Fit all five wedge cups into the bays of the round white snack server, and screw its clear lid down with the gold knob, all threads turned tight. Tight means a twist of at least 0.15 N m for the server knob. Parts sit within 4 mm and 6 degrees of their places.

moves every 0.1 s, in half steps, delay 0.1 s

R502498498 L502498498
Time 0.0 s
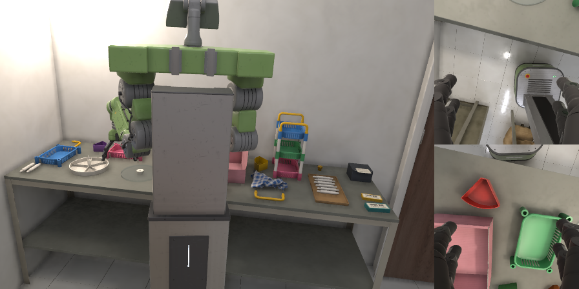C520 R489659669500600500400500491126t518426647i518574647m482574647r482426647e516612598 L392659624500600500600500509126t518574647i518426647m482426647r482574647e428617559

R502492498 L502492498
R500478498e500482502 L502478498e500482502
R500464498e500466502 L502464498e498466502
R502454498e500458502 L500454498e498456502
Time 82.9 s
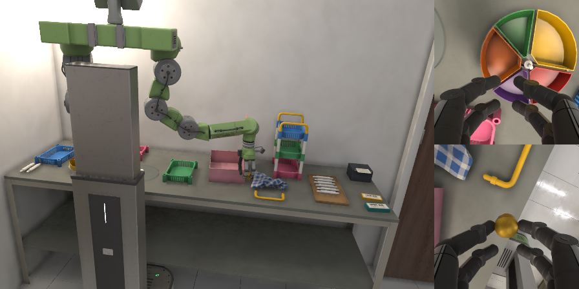C520 R547679636500600500545500410027t518479647i518522647m482521646r482480646e472614618 L339679712500600499400500500016t519516647i518484646m482484647r482516646e350620636

R500500496500448500500 L627500503500542498500
R498500498500476500500 L626500494500542498500
R498500498500492500500 L627500483502542498500
L624500474502538498500
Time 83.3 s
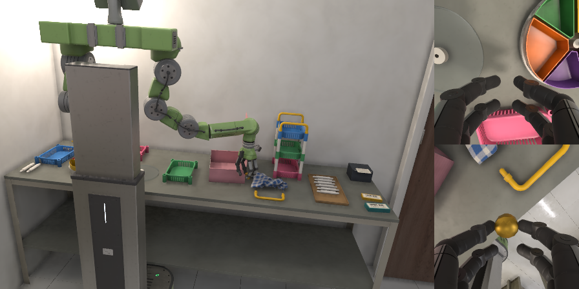C520 R547679636500600500566500424027t518479647i518522647m482521646r482480646e472614618 L366679712499600500405499531016t519516647i518484646m482484647r482516646e354620636

L620502462500532498500
Rr500499500 L616506454500528498500
L603522454500522498500
L589544455498516498500
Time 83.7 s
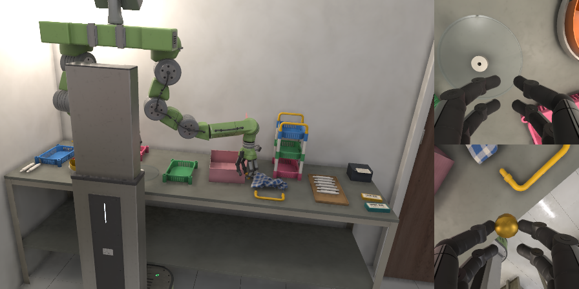C520 R547679636500600500565500424028t518479647i518522647m482521646r482480646e472614618 L391681704499600500413499550016t519516647i518484646m482484647r482516646e357620635

L561568467498512496500
L532580478500506496500
R496498498500498500500 L513568488
L502544496
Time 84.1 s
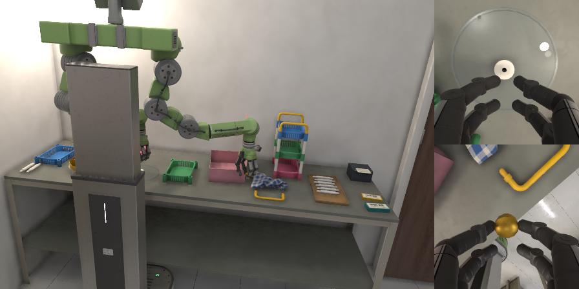C520 R547679636500600500566500425028t518479647i518522647m482521646r482479646e472614618 L401696699500600499416500555016t519516647i518484646m482484647r482516646e359623635

R498498498 L498520498
L500506498
hold
L498500498
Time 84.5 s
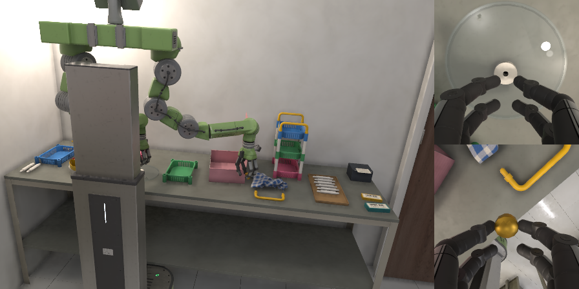C520 R547679636500600500566500425028t518479647i518522647m482521646r482479646e472614618 L401699699500600500416500555016t519516647i518484646m482484647r482516646e359624635

hold
hold
R496498498
R494496499 L496500498
hold
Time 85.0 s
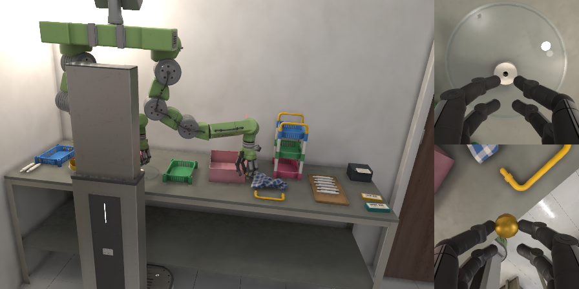C520 R547679636500600500566500425028t518479647i518522647m482521646r482479646e472614618 L400699699500600500416500555016t519516647i518484646m482484647r482516646e359624635

R498498498
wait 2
L498500496t500506500i500494500m500494500r500506500
L495504494t500511500i500488500m500489500r500512500
L495508491t500510500
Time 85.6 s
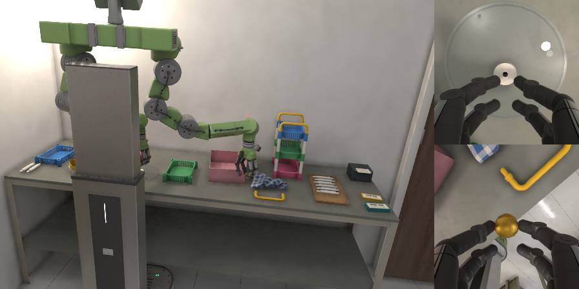C520 R547679636500600500566500425028t518479647i518522647m482521646r482479646e472614618 L400699698500600500416500555022t519520647i518481646m482481647r482519646e358624635

L493512489
L492518487502502502500m500497500
L492522487
L495522491
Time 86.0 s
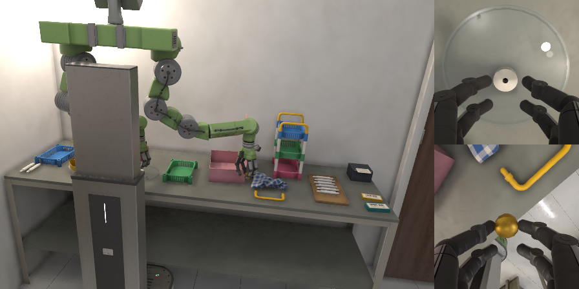C520 R547679636500600500566500425028t518479647i518522647m482521646r482479646e472614618 L399703696500600500417499555039t519527647i518472646m482473647r482527646e357625633

L495524494
L498524498
L498522498
L498514498
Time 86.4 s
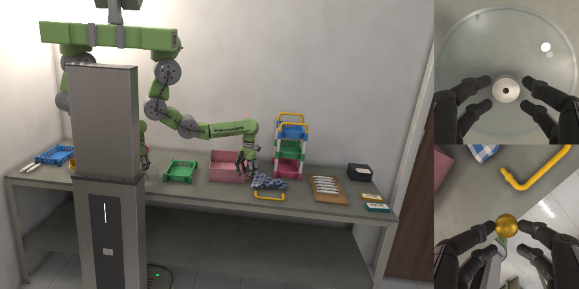C520 R547679636500600500566500425028t518479647i518522647m482521646r482479646e472614618 L399708696499600500417499555039t519527647i518472646m482473647r482528646e358626633

hold
hold
Lt500497500i500502500m500502500r500498500
Lt500491500i500508500m500508500r500492500
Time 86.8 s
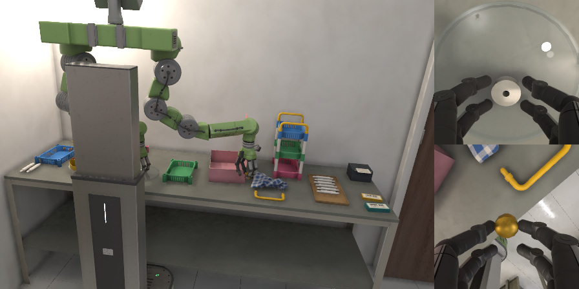C520 R547679636500600500566500425028t518479647i518522647m482521646r482479646e472614618 L399709696500600501417499555038t519527647i518473646m482473646r482527646e358626633

Lt500488500i500511500m500512500r500489500
Lt500489500i500511500m500512500r500489500
Lt500500499i500504500m500505500r500495500
Lt500501499i500499500m500499500r500495500
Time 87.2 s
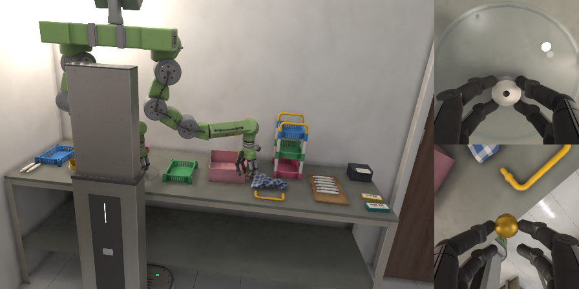C520 R547679636500600500566500425028t518479647i518522647m482521646r482479646e472614618 L399709696500600501417499555024t519519647i518480647m482482647r482517647e358626633

Lt500488496i500514495m500514495r500488495
Lt500478492i500526489m500526488r500476488
L498498498t500472487i500536481m500536480r500467481
L498486498
L498466500t499477489i500531485m500530484r500473486e495500494
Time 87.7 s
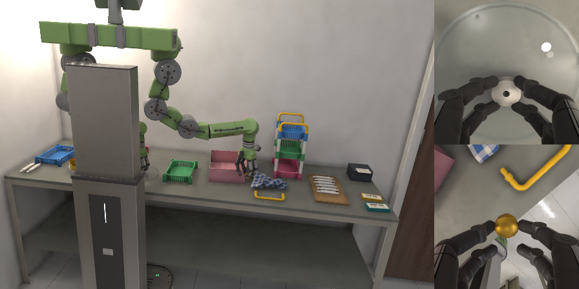C520 R547679636500600500566500425028t518479647i518522647m482521646r482479646e472614618 L399709695499600500417499555017t520516646i518482646m482485646r482514645e358626633

L498436500t498482492i500524489m500523489r500479490e495496493
L498412504i500526488m500525488r500478489
L497402523t498479490i500530486m500528486r500474487
L493404545498502500500t498476488i500533483m500531483r500471484
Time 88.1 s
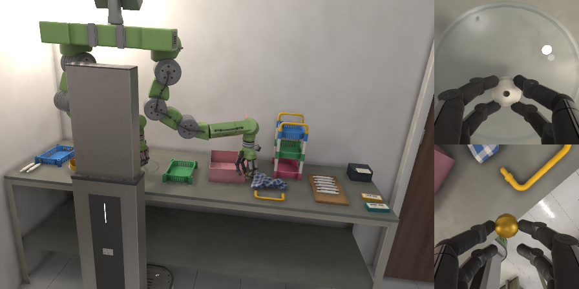C520 R547679636500600500566500425028t518479647i518522647m482521646r482479646e472614618 L399694697500600501417499555018t520516646i518482646m482485646r482514645e357624632

L490424574498504500500t498475487i500534482m500532482r500470483
L489450596500504500500
L487472600500504500500
L488488590500504500500
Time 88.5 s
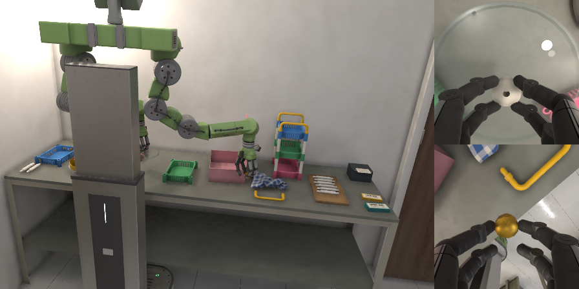C520 R547679636500600500566500425028t518479647i518522647m482521646r482479646e472614618 L397680714500600500418500557017t520516646i518482646m482485646r482514645e363619647

L491498563
L494498537502502500500
L496498515
hold
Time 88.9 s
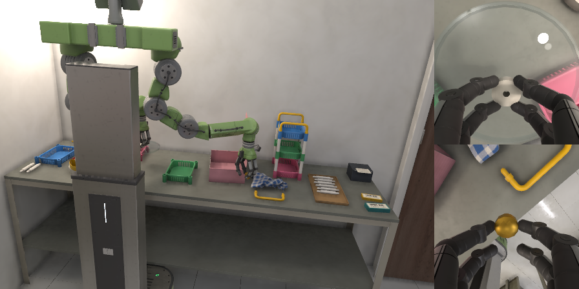C520 R547679636500600500566500425028t518479647i518522647m482521646r482479646e472614618 L396680726500600500419500559017t520516646i518482646m482485646r482514645e365617655

hold
hold
hold
hold
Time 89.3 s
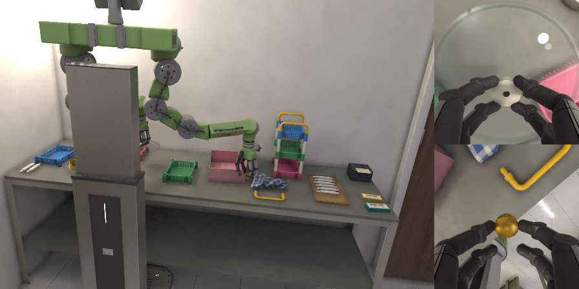C520 R547679636500600500566500425028t518479647i518522647m482521646r482479646e472614618 L395680726500600500419500559017t520516646i518482646m482485646r482514645e365617655

B499502500
B496510500
B493521500
L491496495500500498500 B489533500
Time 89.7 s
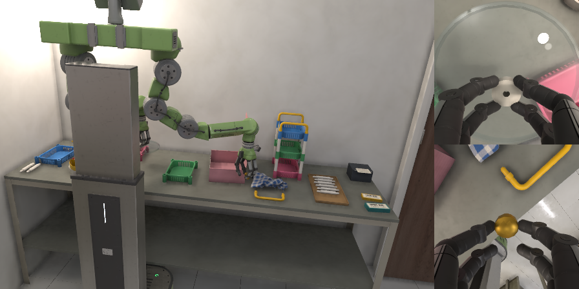C520 R545680636499600500566500425027t518479647i518522647m482521646r482479646e467614617 L394680726499600500419499559017t520516646i518482646m482485646r482514645e360617654

B485542500
Li501534482m501532482r501470484 B482550500
B480556500
B479560500
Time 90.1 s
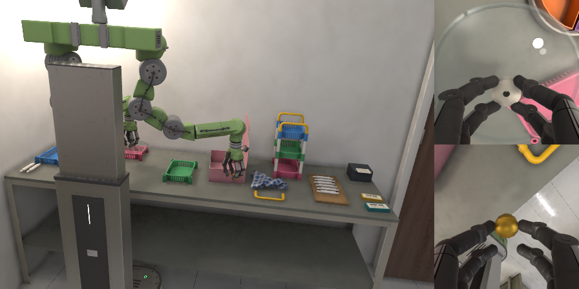C520 R524679631500600500566500425027t518479647i518522647m482522646r482479646e445614612 L372679721500600500419500559017t520516646i518482646m482485646r482514645e338617649

Li501534482m501532482r501470484 B479561500
Li501534482m501532482r501470484 B479560500
Li501534482m501532482r501470484 B480557500
Li501534481m501532482r501470484 B482552500
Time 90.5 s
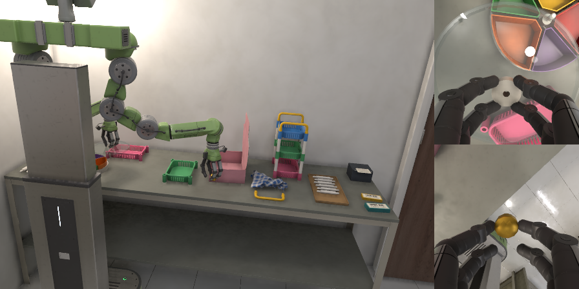C520 R496679625500600500566500425027t518479647i518522647m482522646r482479646e419614606 L345680715500600500419500559017t520516646i518482646m482485646r482514645e311617643

Li501534481m501532482r501470484 B484546500
Li501534482m501532483r501470484 B487538500
Li502534482m502532482r502470484 B490528500
Li502534482m502532482r502470484 B494517500
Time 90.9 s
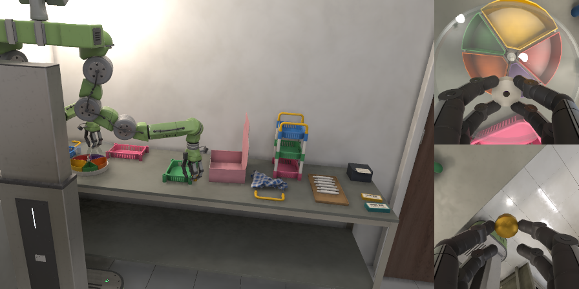C520 R476678620500600500566500425027t518479647i518522647m482521646r482479646e401614602 L325679710501600500419501559017t520516646i518482646m482485646r482514645e294617639

Li502534482m502532483r502470484
Li502534482m502532483r502470484
Li502534481m502532482r502470484
Li502534481m502532482r502470484
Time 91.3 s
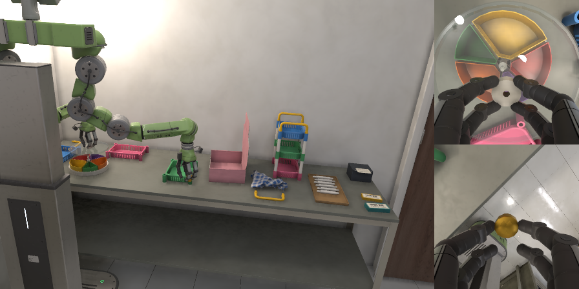C520 R474679620500600500566500425027t518479647i518522647m482522646r482479646e399614602 L323680710500600500419500559017t520516646i518482646m482485646r482514645e292617639

Li502534481m502532482r502470484
L492498497i502534482m502532483r502470484
Li502534482m502532483r502470484
Li502534481m502532482r502470484
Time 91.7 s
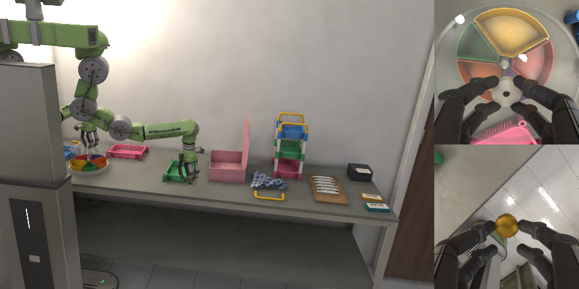C520 R474679620500600500566500425027t518479647i518522647m482522646r482479646e399614601 L323680710500600500419500559017t520516646i518482646m482485646r482514645e292617639

Li502534481m502532482r502471484
Li502534481m502532482r502471484
L500502496i502534481m502532482r502470484
L494512485500498500500i502534481m502532482r502470484
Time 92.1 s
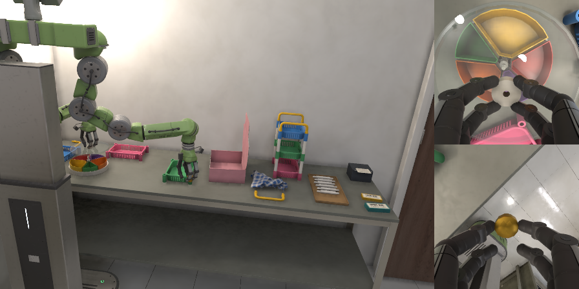C520 R474679620500600500566500425027t518479647i518522647m482522646r482479646e399614601 L323680710500600500419500559017t520516646i518482646m482485646r482514645e292617639

L489526473500498502500i502534481m502532482r502471484
L491536475i502534481m502532482r502471484
L494540483i502534481m502532482r502471484
L497532492500498500500i502534481m502532482r502470484
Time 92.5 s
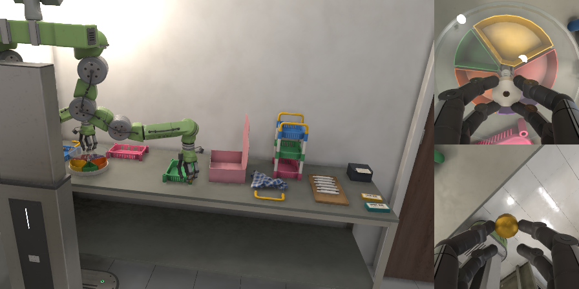C520 R474679620500600500566500425027t518479647i518522647m482522646r482479646e399614601 L322686706499600500419499558017t520516646i518482646m482485646r482514645e291620635

L500524498i502534481m502532482r502471484
L500516500i502534481m502532482r502471484
L498512498i502534481m502532482r502471484
Li502534482m502532483r503471484
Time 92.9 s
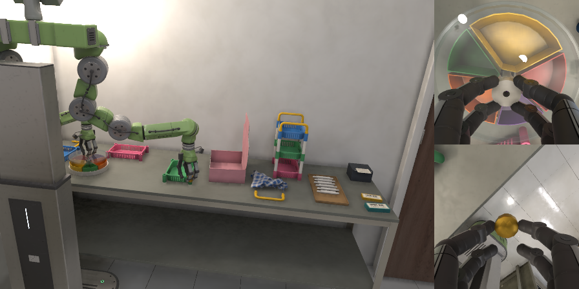C520 R474679620500600500566500425027t518479647i518522647m482522646r482479646e399614602 L322691706499600500418499558017t520515646i518482646m482485646r482514645e291620635

Li503534482m503532483r503471484
Li503534481m503532482r503471484
Li503534481m503532482r503471484
Li503534481m503532482r503471484
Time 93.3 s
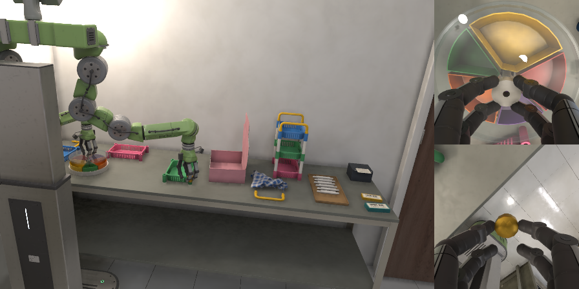C520 R474679620500600500566500425027t518479647i518522647m482522646r482479646e399614602 L322691706499600500418499558017t520515646i518482646m482485646r482514645e291620636

L495504494i503534481m503532482r503471484
L498500496t497476488i503534481m503532482r503471484
Li503534481m503532482r503471484
Li503534481m503532482r503471484
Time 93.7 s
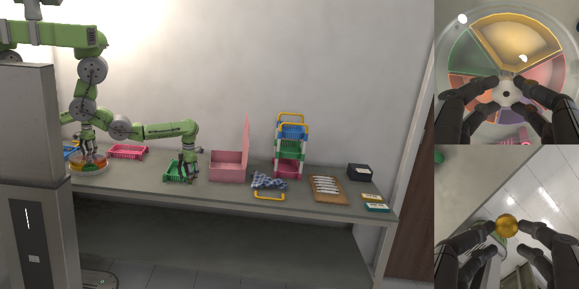C520 R474679620500600500566500425027t518479647i518522647m482522646r482479646e399614602 L322691705499600500418499558017t519516646i518483646m482485646r482514645e291620635

Li503534481m503532482r503471484
L500500496i503534481m503532482r503471484
Li503534481m503532482r503471484
L498500496i503534481m503532482r503471484
Li503534481m503532482r503471484
L496500496i503534481m503532482r503471484
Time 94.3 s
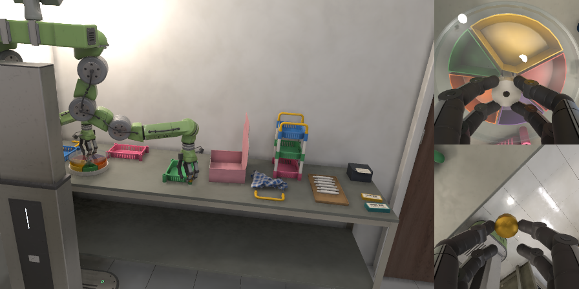C520 R474679620500600500566500425027t518479647i518522647m482522646r482479646e399614601 L322691705499600500418499558017t519516646i518483646m482485646r482514645e291620635

Li503534481m503532482r503471484
L496500498i503534481m503532482r503471484
Li503534481m503532482r503471484
L496502500i503534481m503532482r503471484
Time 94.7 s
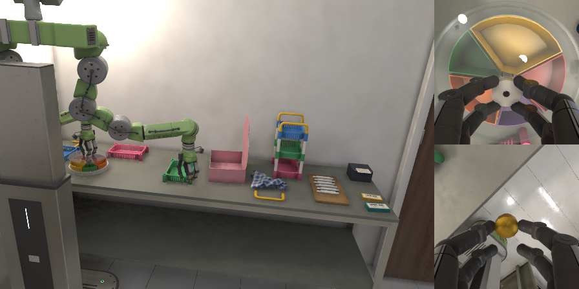C520 R474679620500600500566500425027t518479647i518522647m482522646r482479646e399614601 L321691705499600500418499558017t519516646i518483646m482485646r482514645e291620635

Li503534481m503532482r503471484
L498498502i503534481m503532482r503471484
Li503534481m503532482r503471484
L500498500i503534481m503532482r503471484
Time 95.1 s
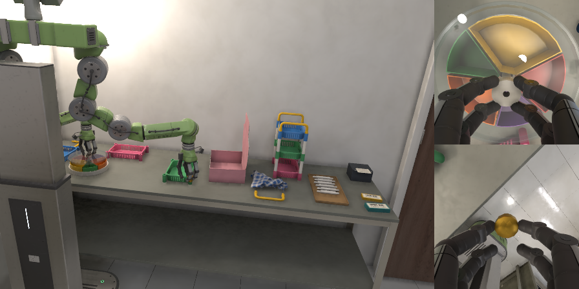C520 R474679620500600500566500425027t518479647i518522647m482522646r482479646e399614601 L321691705499600500418499558017t519516646i518483646m482485646r482514645e291620635

Li503534481m503532482r503471484
L502498498i503534481m503532482r503471484
L500498498i503534481m503532482r503471484
L498500496i503534481m503532482r503471484
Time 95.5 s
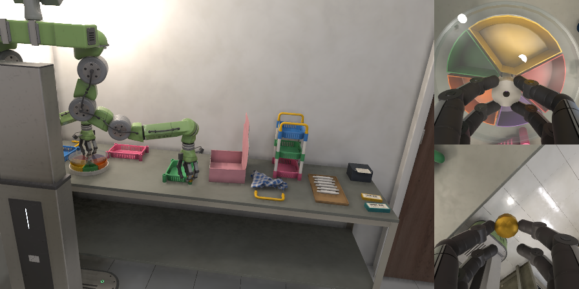C520 R474679620500600500566500425027t518479647i518522647m482522646r482479646e399614601 L322691705499600500418499558017t519516646i518483646m482485646r482514645e291620635

L498502496i503534481m503532482r503471484
L498502498i503534481m503532482r503471484
L498502498i503534481m503532482r503471484
Li503534481m503532482r503471484
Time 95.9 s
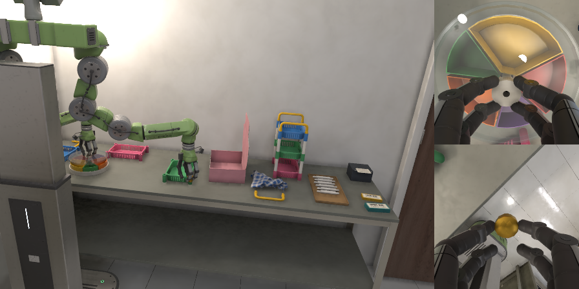C520 R474679620500600500566500425027t518479647i518522647m482522646r482479646e399614601 L322692705499600500418499558017t519516646i518483646m482485646r482514645e291621635

Li503534481m503532482r503471484
Li503534481m503532482r503471484
Li503534481m503532482r503471484
Li503534481m503532482r503471484
L498500498i503534481m503532482r503471484
L498510498i503534481m503532482r503471484
L498520498i503534481m503532482r504471484
L498524498i503534481m503532482r504471484
